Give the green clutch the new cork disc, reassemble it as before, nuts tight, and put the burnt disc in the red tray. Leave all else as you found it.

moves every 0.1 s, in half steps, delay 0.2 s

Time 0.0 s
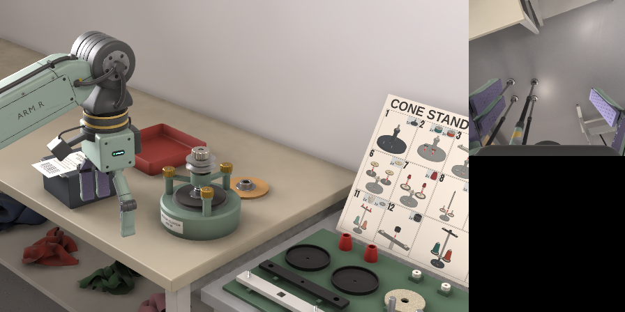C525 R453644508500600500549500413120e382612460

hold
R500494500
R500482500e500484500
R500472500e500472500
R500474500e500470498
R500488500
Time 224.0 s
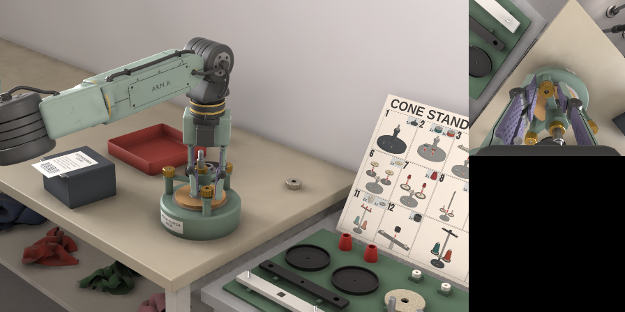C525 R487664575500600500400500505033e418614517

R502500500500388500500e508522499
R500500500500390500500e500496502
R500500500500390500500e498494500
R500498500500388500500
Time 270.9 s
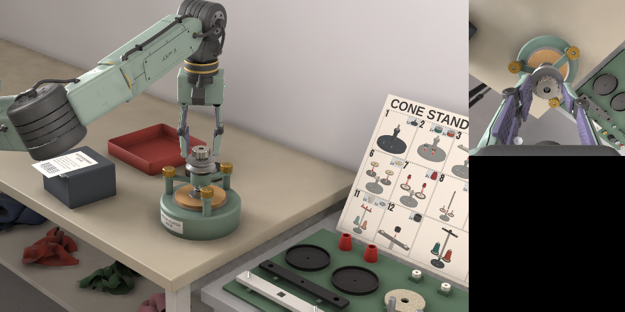C525 R483651591500600500600500507046e428612524

R500500500500386500500e502506500
R500500500500388500500e500500500
R500500500500390500500e502504500
R500500500500392500500e496490501
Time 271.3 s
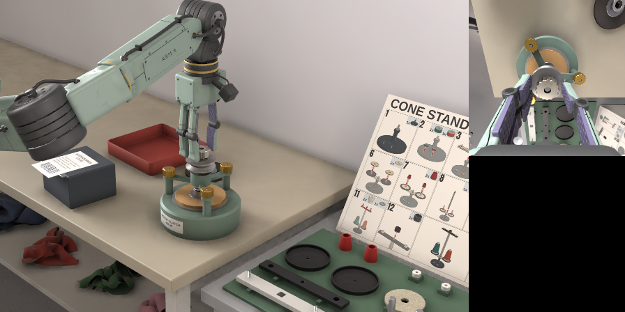C525 R483651591500600500561500579046e428612524

R500500500500408500500e498496500
R500500500500432500480
R500500500500496500500e498496500
R500500500500558500500e488474502
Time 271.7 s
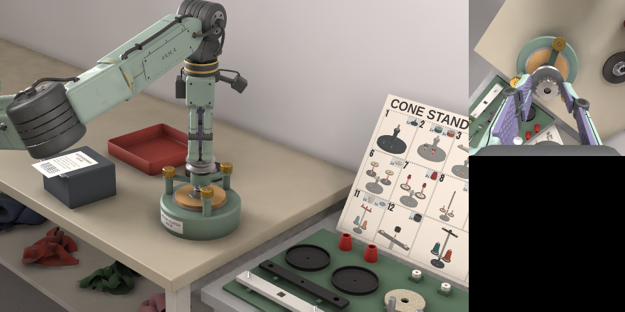C525 R483651591500600500499500600046e428612524

R500500500500594500500e482462502
R500500500500608500500
R500500500500610500500e492486501
R500500500500612498500
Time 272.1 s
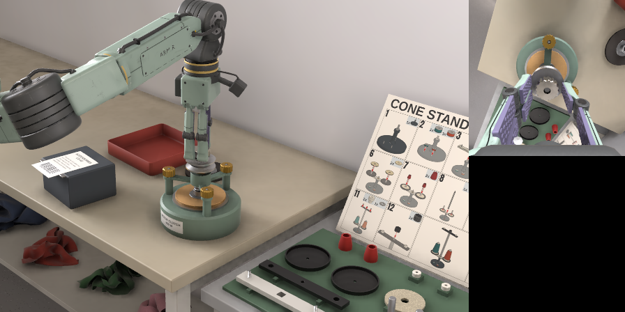C525 R483651591500600500535500594046e426608524

R500500500500612500500e500502498
R500500498500612500500
R500500498500612500500e502504500
R500500498500614500500
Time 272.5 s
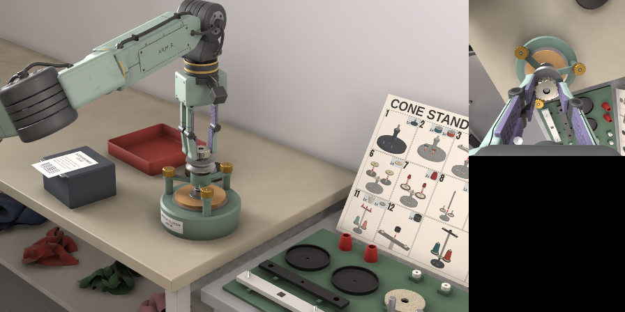C525 R484651592500600500593500538035e425606525

R500500498500612500500e502504500
R500500498500614500500
R498500498500612500500e502504500
R498500498500610500500
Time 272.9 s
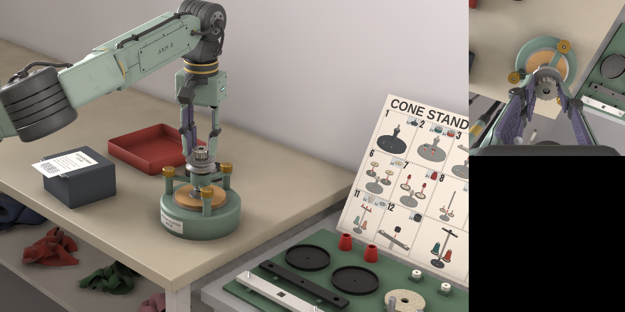C525 R484651592500600500590500456034e425606525

R498500498500614502500e502504500
R498500498500614500500
R498500500500614500500e502506498
R498500500502612500500
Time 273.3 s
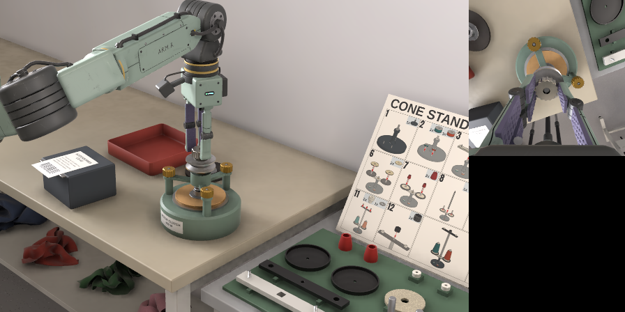C525 R484651592500600500528500404034e425605525

R500500500502610502500e502504500
R500500500502614500500e502506500
R500500500500614500500e504512498
R500500500500612500500e500500498
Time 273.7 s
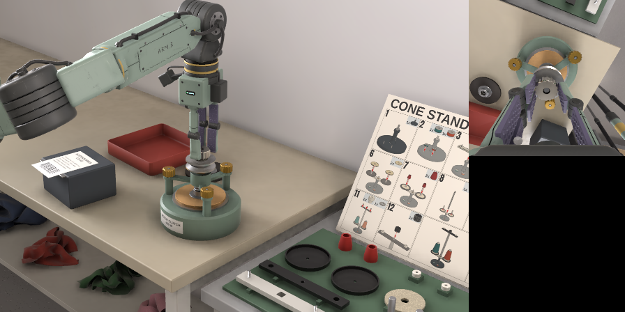C525 R483651592500600500448500414034e424605525

R500500500500612500500e500502498
R500500500500610500500
R500500500500594500500e498500498
R500500500500572500500e501508496
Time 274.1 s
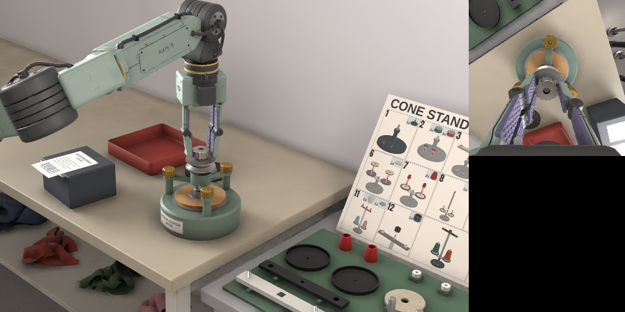C525 R483651592500600500402500480034e425606525

R500500500500542500500
hold
hold
hold
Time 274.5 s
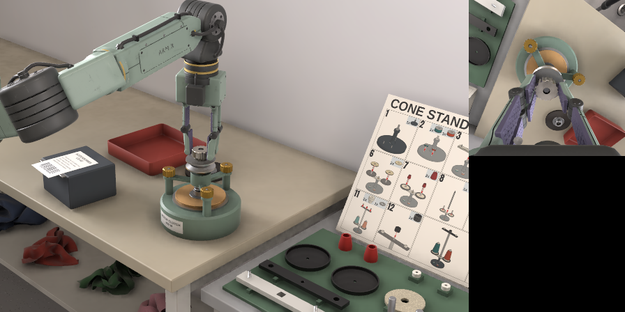C525 R483651592500600500403500523034e425606525

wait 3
R500502500
hold
hold
R500502500500464500512
R500502500500426500500
R502500500500400500500e516536496
R500500500500392500500e512526498
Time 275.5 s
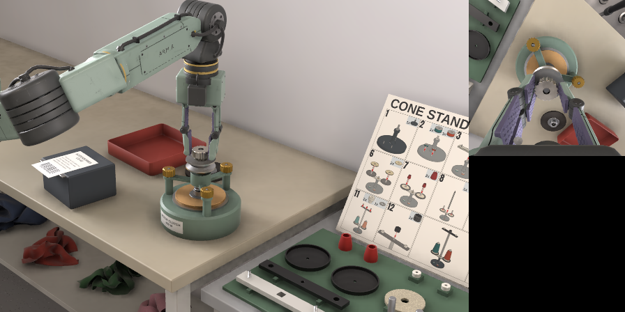C525 R483651591500600500400500507039e425607524

R500500500500390500500e502508498
R500500500500386500500e500500500
R500500500500388500500e498494500
R500500500500388500500e504508499
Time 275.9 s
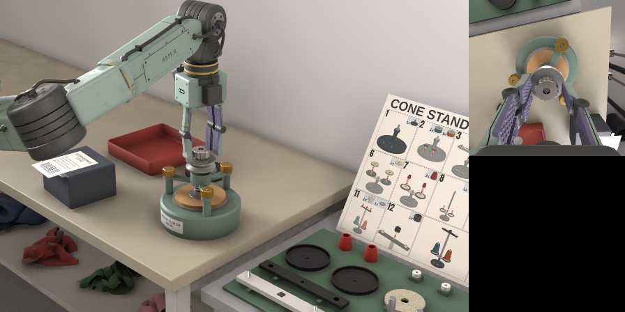C525 R483651592500600500425500433046e428612524

R500500500500390500500e500500500
R500500500500388500500e500502500
R500500500500390500500e496492501
R500500500500388500500e500500500
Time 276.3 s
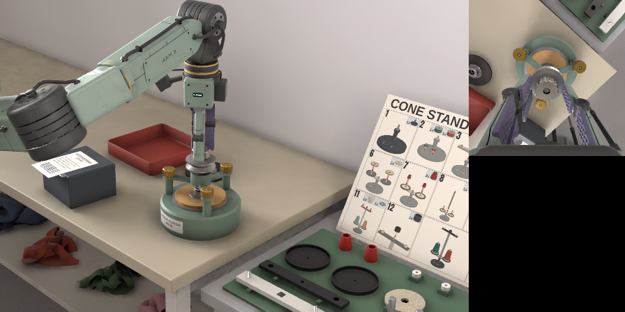C525 R483651592500600500489500401046e428613524

R500500500500386500500e500500500
R500500500500386500500e502504500
R500500500500388500500e498496500
R500500500500388500500e500498500
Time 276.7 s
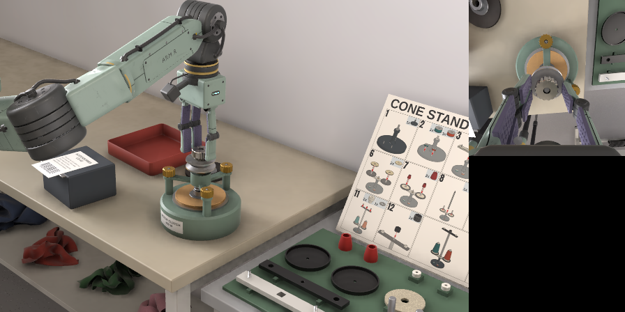C525 R483651592500600500573500431046e428612524

R500500500500388498500e502506500
R500500500500388500500e500500500
R500500500500390500500e500500500
R500500500500386500500e498494500
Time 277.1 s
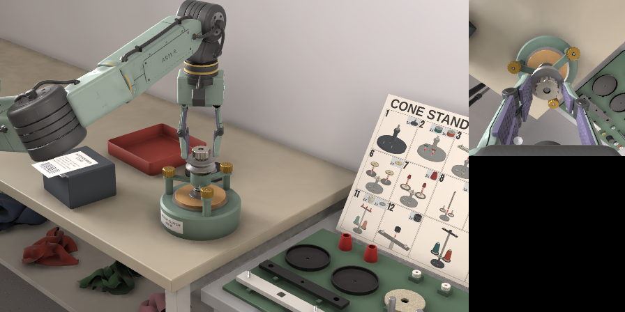C525 R483651592500600500600500498046e428613524

R500500500500388500500e502506500
R500500500500388500500e498496500
R500500500500390500500e500500500
R500500500500390500500e496490501
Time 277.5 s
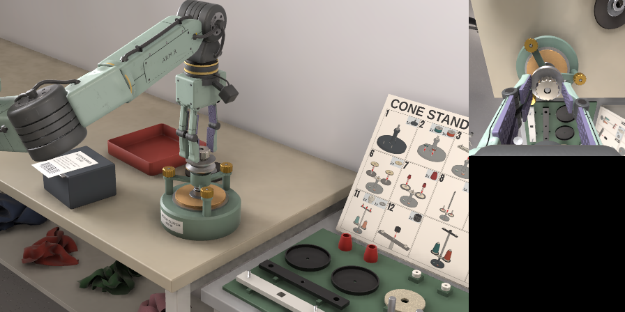C525 R483651592500600500562500579046e428613524

R500500500500406500500e500500500
R500500500500436500480
R500500500500496500500e498498498
R500500500500558500500e488474502
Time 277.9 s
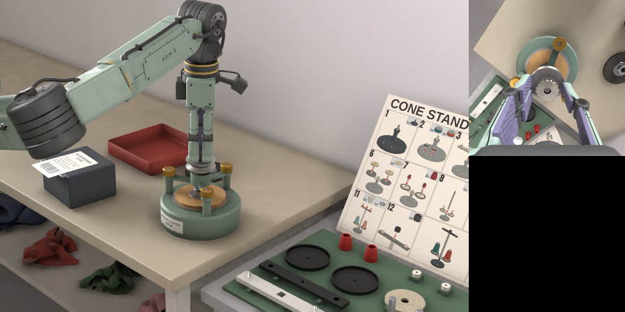C525 R483651591500600500493500600046e428612524

R500500500500594500500
R500500500500608500500e480460504
R500500498500614500500e486472502
R500500498500614500500e494490501
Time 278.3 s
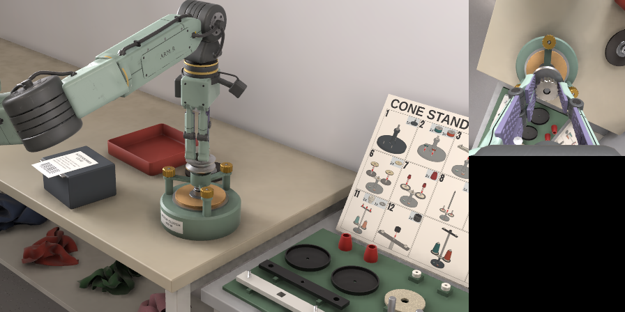C525 R483651592500600500535500593035e426609524

R500500498500612500500e502508498
R500500498500614500500
R500500498500614500500e502504500
R500500498500612500500
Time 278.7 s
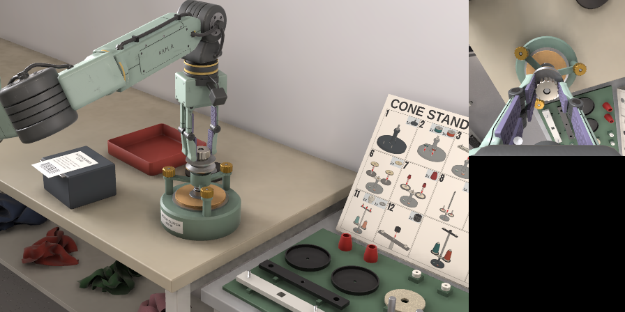C525 R483651592500600500593500536035e425606525

R500500498500610500500e502504500
R500500498500612500500
R500500498500616500500e502504500
R500500498500614500500
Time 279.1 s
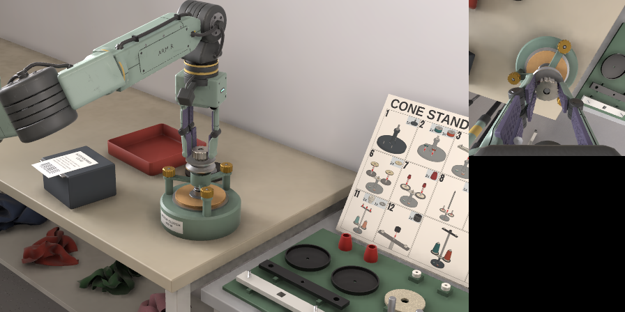C525 R483651592500600500594500465035e425606525

R500500498500614500500e502504500
R500500498500610500500
R500500498500614500500e502504500
R500500498500614500500
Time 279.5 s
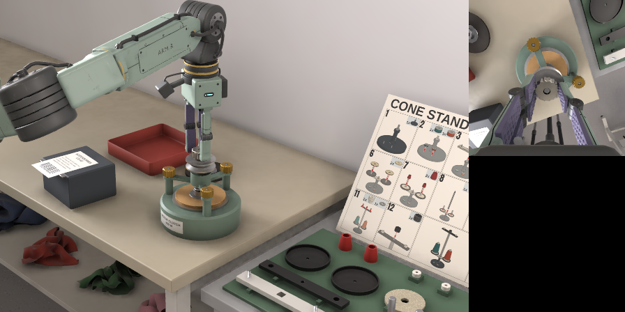C525 R484651592500600500527500404035e424605525

R500500498500612500500e502506498
R498500500500612500500e504506499
R500500500500614500500e504510498
R500500500500612500500
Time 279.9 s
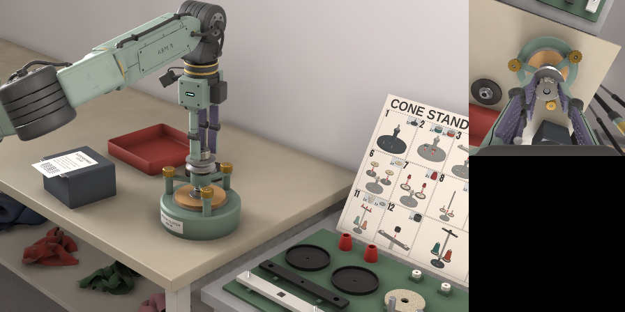C525 R484652592500600500446500416035e424605525

R500500500500598500500e502506498
R498500500502586500500
R500500500502570500500
R500500498500558500500e498496500
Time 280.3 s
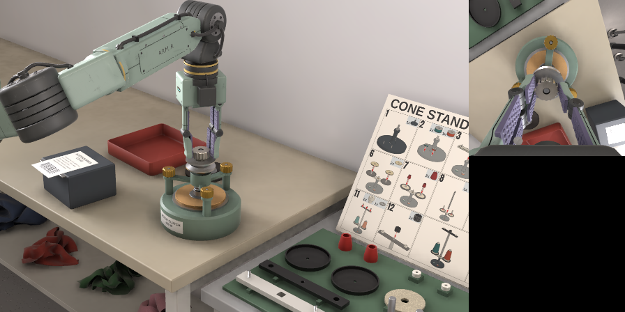C525 R483652592500600500403500474035e425606525

R500500498498546500500
R500500498500538500500e504508499
R500500500500526498500
R502500500500518500500
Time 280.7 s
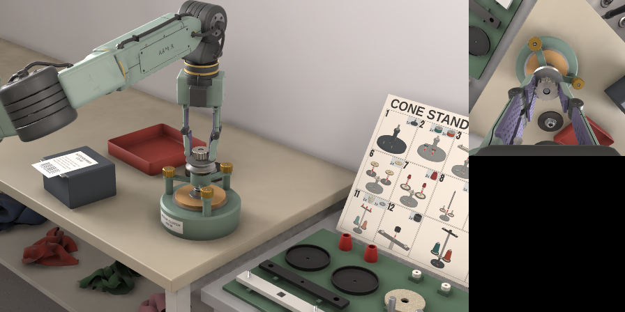C525 R483652592500600500401500513035e425605525

hold
R500500500500506500500
hold
hold
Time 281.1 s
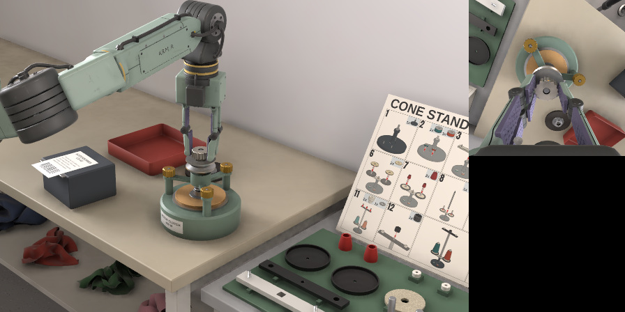C525 R483652592500600500403500523034e425606525

R502500500500502500514
hold
R500500500
hold
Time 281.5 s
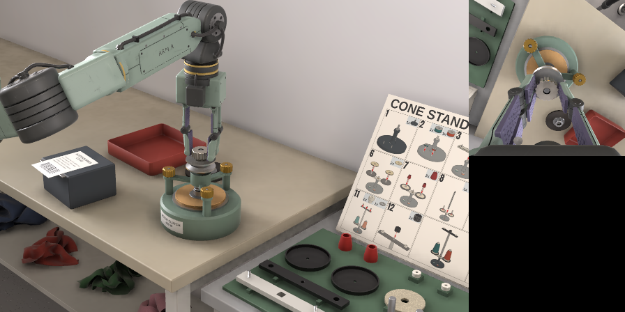C525 R483652592500600500403500524036e425606525

R500498500
R500488500
R500474502
R499462510500498500500
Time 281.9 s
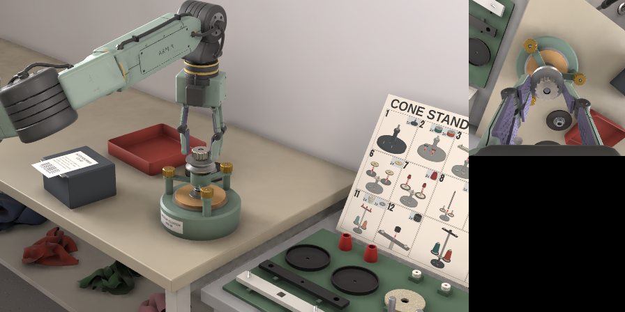C525 R483651592500600500403500524049e425606525

R499460526500494500493e520496518
R503472554500490500500e538500531
R504488578500486500500
R503498600500482500500
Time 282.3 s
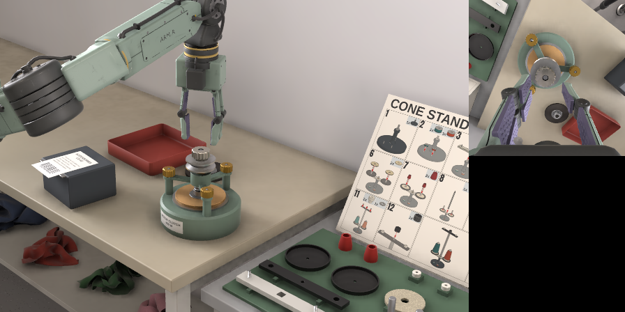C525 R483643595500600500402500522045e427604527

R502500613500476500500
R503500617500470500500e567508580
R502502615500468500500e561510583
R502512615502466500500e555510588
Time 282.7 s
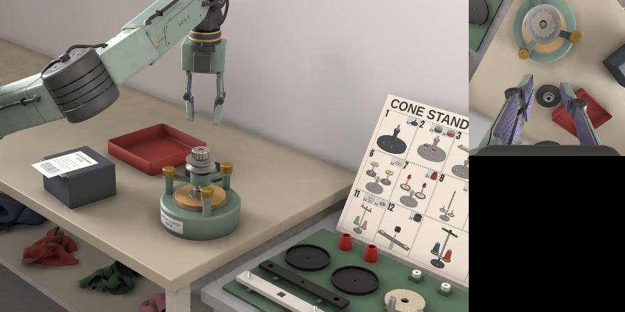C525 R484643617500600500400500506042e439603540

R503524604502466498500e544512577
R502538582502464498500e536520560
R503550554500466500500
R502560530502466500500
